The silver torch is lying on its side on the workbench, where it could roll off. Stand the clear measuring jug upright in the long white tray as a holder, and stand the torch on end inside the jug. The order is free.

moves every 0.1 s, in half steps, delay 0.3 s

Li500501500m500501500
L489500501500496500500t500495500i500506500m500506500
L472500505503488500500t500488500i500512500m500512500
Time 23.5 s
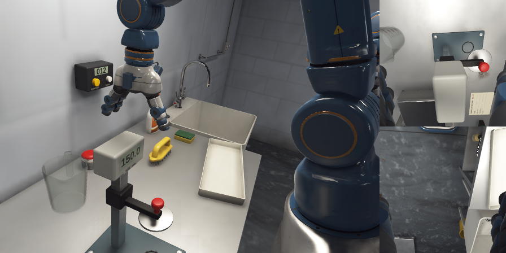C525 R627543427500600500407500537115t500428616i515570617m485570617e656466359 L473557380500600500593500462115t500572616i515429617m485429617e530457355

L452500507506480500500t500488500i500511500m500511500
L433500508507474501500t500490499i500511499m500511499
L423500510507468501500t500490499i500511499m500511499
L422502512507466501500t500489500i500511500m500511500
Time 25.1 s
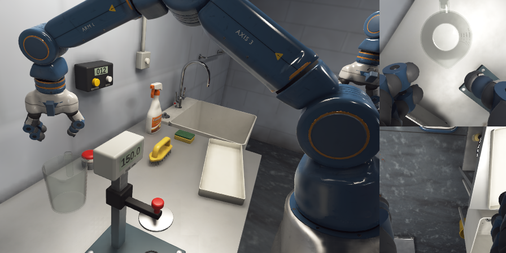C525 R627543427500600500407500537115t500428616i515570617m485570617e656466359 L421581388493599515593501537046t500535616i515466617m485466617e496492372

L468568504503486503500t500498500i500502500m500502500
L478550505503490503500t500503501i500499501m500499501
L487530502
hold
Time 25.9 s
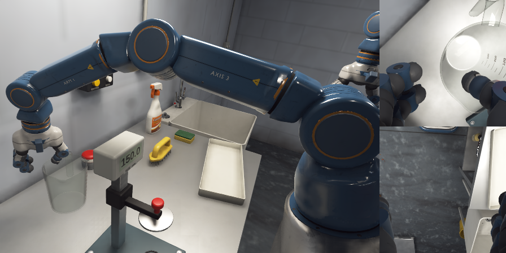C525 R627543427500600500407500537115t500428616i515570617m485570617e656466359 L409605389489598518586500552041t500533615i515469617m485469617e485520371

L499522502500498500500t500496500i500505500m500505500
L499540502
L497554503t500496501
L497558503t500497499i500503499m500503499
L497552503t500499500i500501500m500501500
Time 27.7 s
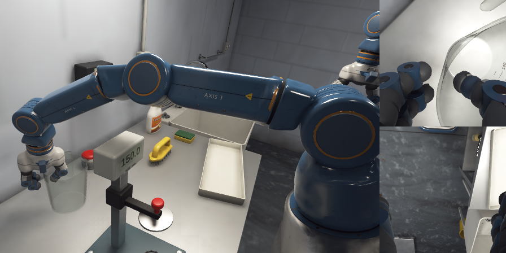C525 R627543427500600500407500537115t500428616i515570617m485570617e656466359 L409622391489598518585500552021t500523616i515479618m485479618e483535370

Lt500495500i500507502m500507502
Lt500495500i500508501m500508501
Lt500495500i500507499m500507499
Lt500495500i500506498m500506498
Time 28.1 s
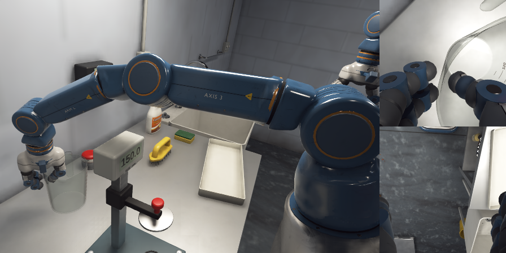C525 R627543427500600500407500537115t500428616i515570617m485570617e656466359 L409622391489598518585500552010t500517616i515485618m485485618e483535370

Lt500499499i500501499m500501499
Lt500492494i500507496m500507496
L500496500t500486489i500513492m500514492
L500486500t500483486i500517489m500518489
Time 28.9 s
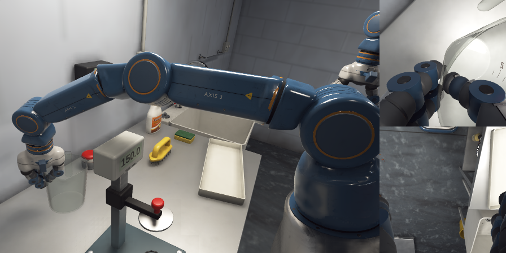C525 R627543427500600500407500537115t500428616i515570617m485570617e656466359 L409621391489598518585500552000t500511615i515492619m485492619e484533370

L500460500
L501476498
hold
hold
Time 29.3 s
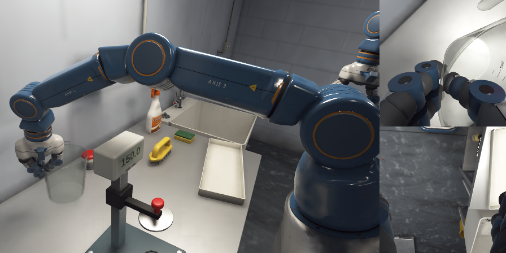C525 R627543427500600500407500537115t500428616i515570617m485570617e656466359 L409611391489598518585501552000t500511615i515493619m484492619e484525371

L503500503
L519498511501502498500
L542498525501506498500
L564496539500508500500
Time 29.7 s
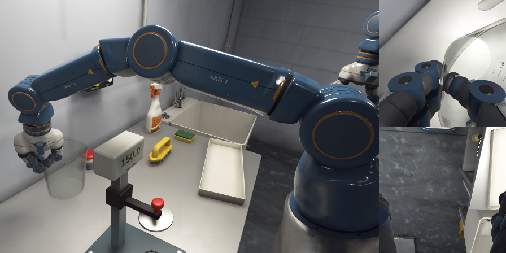C525 R627543427500600500407500537115t500428616i515570617m485570617e656466359 L409608391489598518585500552000t500511615i516493619m484492619e485522372

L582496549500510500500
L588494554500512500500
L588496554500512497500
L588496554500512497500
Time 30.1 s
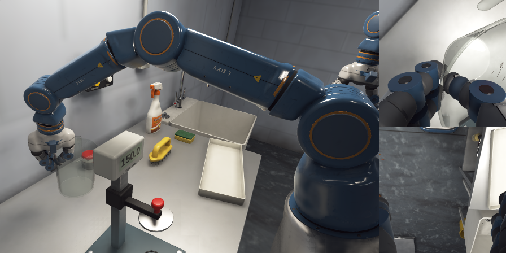C525 R627543427500600500407500537115t500428616i515570617m485570617e656466359 L417608396490598518587500549000t500511615i516493619m484492619e488514376

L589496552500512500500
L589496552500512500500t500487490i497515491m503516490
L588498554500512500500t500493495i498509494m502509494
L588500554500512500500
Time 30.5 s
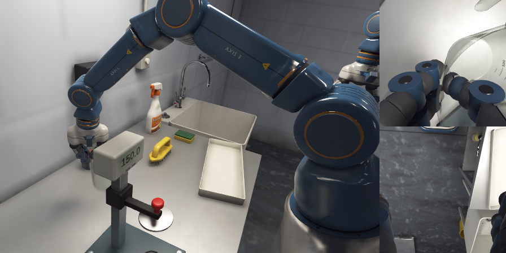C525 R627543427500600500407500537115t500428616i515570617m485570617e656466359 L437607408492598519591500541000t500509613i517493619m484493619e496501383

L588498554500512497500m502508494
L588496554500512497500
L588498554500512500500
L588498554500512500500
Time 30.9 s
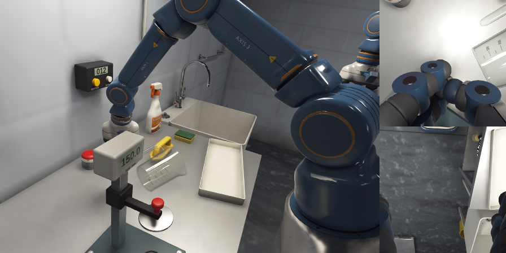C525 R627543427500600500407500537115t500428616i515570617m485570617e656466359 L457607420493598520595501532000t500503610i517500616m483499616e505493388

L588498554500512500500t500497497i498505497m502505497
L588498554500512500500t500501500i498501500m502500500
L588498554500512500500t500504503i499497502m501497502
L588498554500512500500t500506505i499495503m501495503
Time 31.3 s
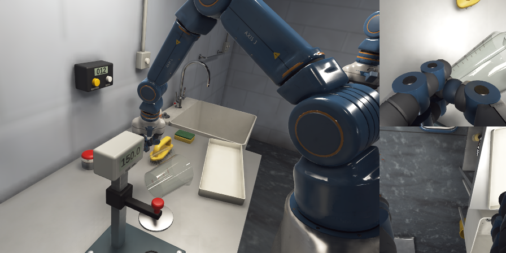C525 R627543427500600500407500537115t500428616i515570617m485570617e656466359 L477606433495598520597500523000t500503610i517500615m483500615e514489394

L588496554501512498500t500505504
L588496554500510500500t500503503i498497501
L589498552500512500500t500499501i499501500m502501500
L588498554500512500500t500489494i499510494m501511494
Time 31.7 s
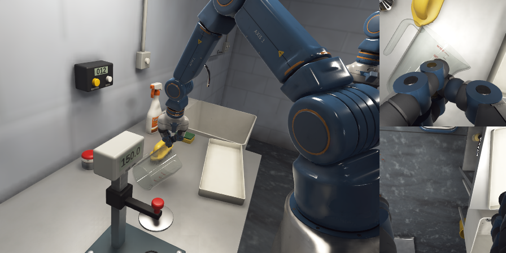C525 R627543427500600500407500537115t500428616i515570617m485570617e656466359 L496606445497598521599500514000t500505612i518497617m482497617e524487401

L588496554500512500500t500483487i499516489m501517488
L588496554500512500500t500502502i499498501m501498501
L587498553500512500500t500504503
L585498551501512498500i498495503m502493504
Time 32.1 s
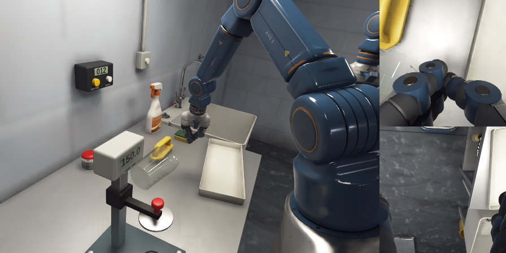C525 R627543427500600500407500537115t500428616i515570617m485570617e656466359 L516605457499598521600500505000t500506614i517496618m484496618e537488408

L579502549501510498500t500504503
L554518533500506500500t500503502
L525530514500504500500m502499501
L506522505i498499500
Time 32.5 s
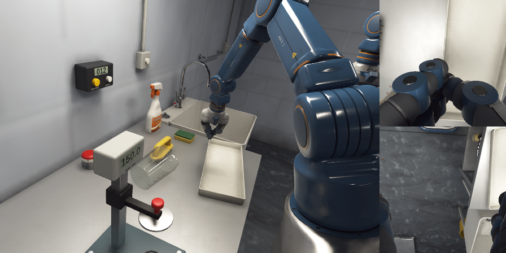C525 R627543427500600500407500537115t500428616i515570617m485570617e656466359 L535605469501598521600500495000t500505614i518496618m482496617e551490413

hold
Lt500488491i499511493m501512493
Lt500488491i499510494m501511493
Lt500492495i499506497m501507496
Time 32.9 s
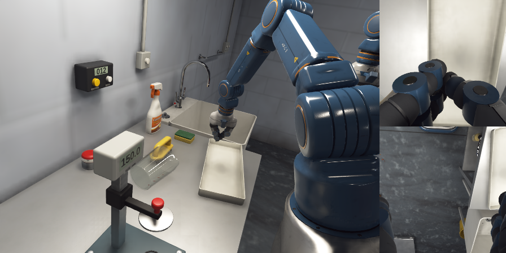C525 R627543428500600500407500537115t500428616i515570617m485570617e656466359 L543610474502598521600500492000t500508616i517495618m483494619e556495417

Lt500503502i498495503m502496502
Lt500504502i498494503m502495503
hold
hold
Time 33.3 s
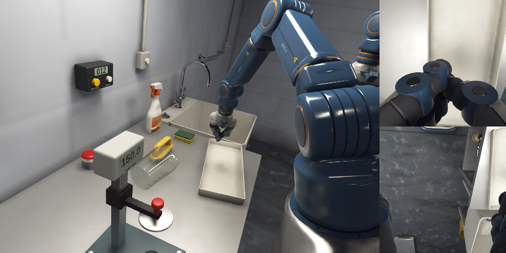C525 R627543427500600500407500537115t500428616i515570617m485570617e656466359 L543609474502598521600500492000t500504614i518500616m483499616e556495417

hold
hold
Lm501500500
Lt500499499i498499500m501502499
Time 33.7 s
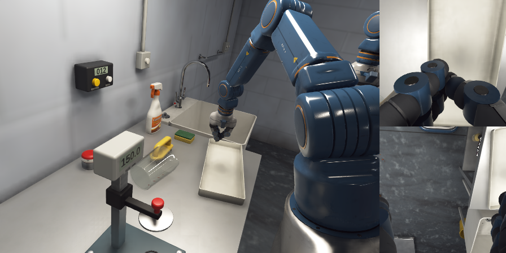C525 R627543427500600500407500537115t500428616i515570617m485570617e656466359 L543609474502598521600500492000t500508615i517497617m484494619e556495417

hold
Lm501502499
L491500498498500506500t500503501i498495503m501498501
L480498496494498513500t500513502i498484504m501487502
L465496494489498519500t500522502i498474502m501477501
L454496492486496525500t500520501i499474500m501476499
L448496493484496531500t500516499
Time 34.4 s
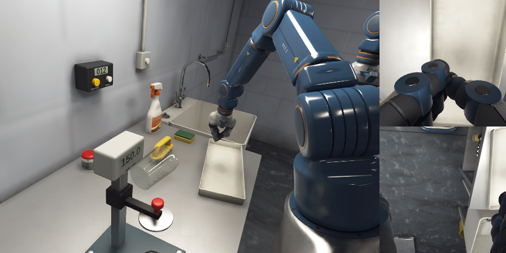C525 R627543427500600500407500537115t500428616i515570617m485570617e656466359 L541610474499598520600503492000t500509615i517497617m484494619e557495417

L446496493483496533500t500509499i500487498m500488498
L446500493484496531500i500493499
L447502491486496532500
L447506491484498534500
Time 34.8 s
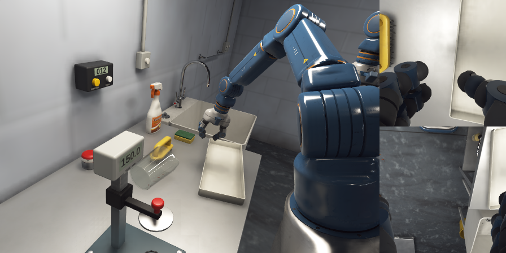C525 R627543427500600500407500537115t500428616i515570617m485570617e656466359 L531609472479597508597522493034t500530616i515473618m485474618e568500419

L447508491483498533500
L447512491484496531500
L446516493484496531500
L446520493484496531500
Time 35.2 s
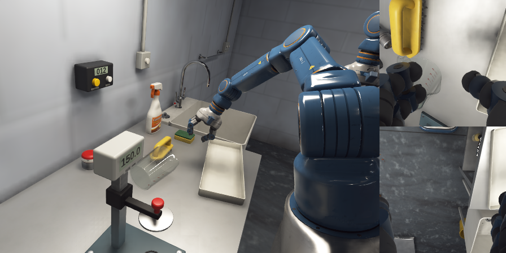C525 R627543427500600500407500537115t500428616i515570617m485570617e656466359 L519610471456590496589544492042t500533616i515469618m485469617e577511422

L445522490486496532500
L445526490484498534500
L446528493483498533500
L446530493484496531500
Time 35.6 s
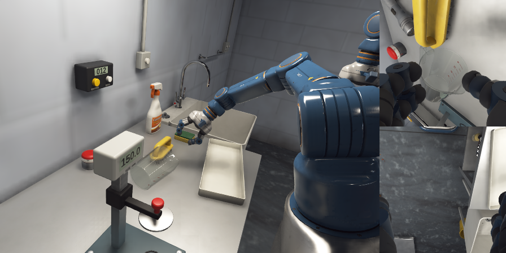C525 R627543428500600500407500537115t500428616i515570617m485570617e656466359 L507614469436575484577563488042t500533616i515468618m485469617e579528424

L448530493485496530500
L457526492488498524500
L468518494491498516500
L484508497497500510500
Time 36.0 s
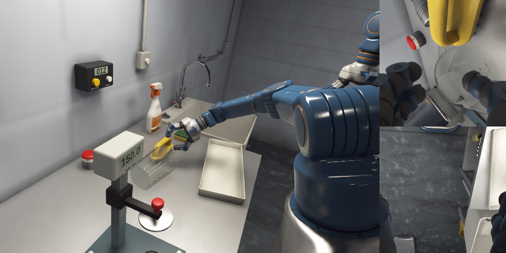C525 R627543428500600500407500537115t500428616i515570617m485570617e656466359 L495620468421555473560578481042t500533616i515468618m485469617e573549424

L494502498499500504500
hold
hold
L487500484
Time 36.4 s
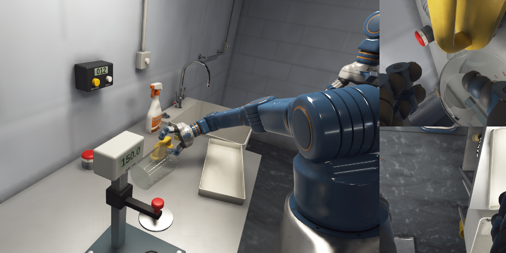C525 R627543427500600500407500537115t500428616i515570617m485570617e656466359 L490623467415544470551583477042t500533616i515468618m485469617e562561421

L475502465500502500500t500497500i500503500m500502500
L469502456t500498500i500502500m500501500
L471502454t500493498i500507498m500506499
L474502457t500499500i500501500m500501500
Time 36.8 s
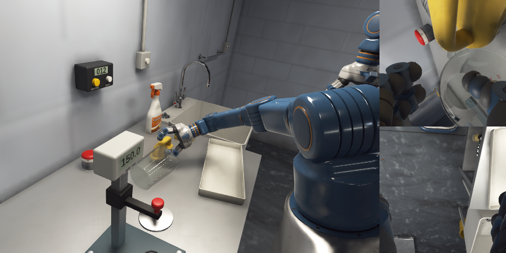C525 R627543428500600500407500537115t500428616i515570617m485570617e656466359 L488624464415544470551583476042t500533616i515468618m485469617e563561421

L480502465t500495498i500505498m500504499
L488500480t500500501i500500501m500501501
Lt500498500i500502500m500502500
L500498500t500501501i500499501m500500501
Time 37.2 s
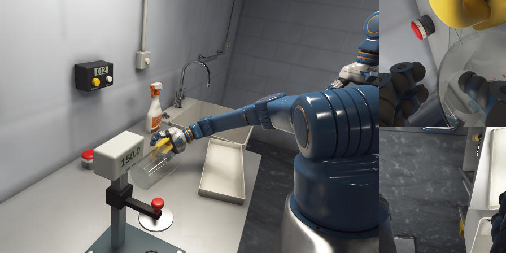C525 R627543427500600500407500537115t500428616i515570617m485570617e656466359 L482624454415544470551583476034t500529615i515472617m485472617e569558422

hold
Lt500499500i500502500m500502500
Lt500496500i500505500m500505500
Lm500505500
Lt500496500i500505500m500505500
Lt500496500i500505500m500505500
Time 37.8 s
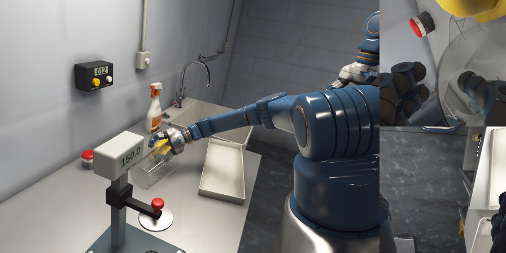C525 R627543427500600500407500537115t500428616i515570617m485570617e656466359 L481624453415544470551583476031t500528615i515474617m485474617e570557422

Lt500496500i500505500m500506500
Lt500496501i500505500m500506500
Lt500496501i500505500m500506500
Lt500495500i500506500m500506500
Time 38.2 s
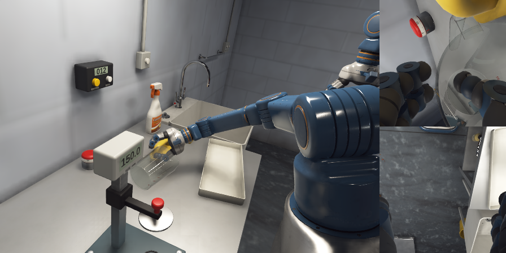C525 R627543427500600500407500537115t500428616i515570617m485570617e656466359 L481624453415544470551583476021t500523616i515479618m485479618e570557422

Lt500494499i500506501m500507502
Lt500494499i500507502m500508501
Lt500495500i500508501m500508500
Lt500495500i500507499
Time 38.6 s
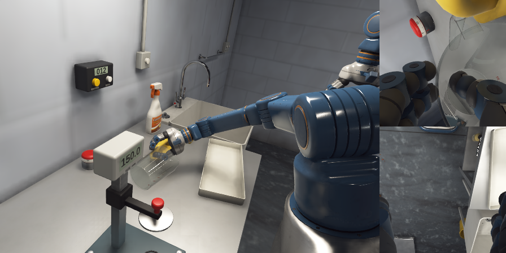C525 R627543427500600500407500537115t500428616i515570617m485570617e656466359 L481624453415544470551583476011t500518616i515484618m485485618e570557422

Lt500495500i500506498m500501500
Lt500497500i500502499m500501499
Lt500494496i500506497m500508496
L498498499t500488490i500513493m500515492
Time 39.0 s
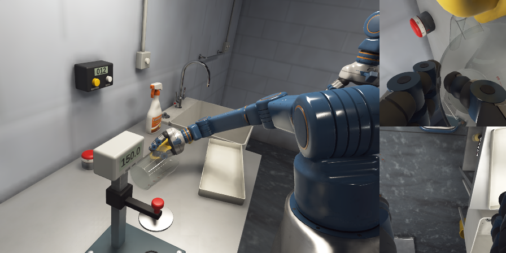C525 R627543427500600500407500537115t500428616i515570617m485570617e656466359 L481624453415544470551583476000t500512616i515491620m485490621e570557422

L498482499t500484486i500517489m500518489
L498464496
L497450495t500483487i500516490
L498446496i500517490m501515491
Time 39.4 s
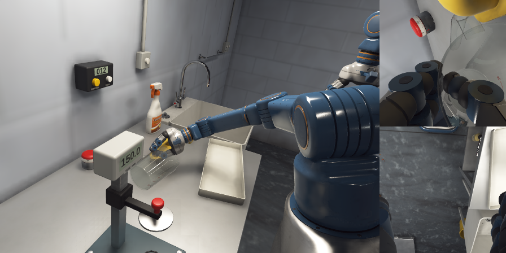C525 R627543427500600500407500537115t500428616i515570617m485570617e656466359 L481624453415544470551583476000t500511615i515493619m485492619e570557422

L500464497t500484488
hold
L498498499
hold
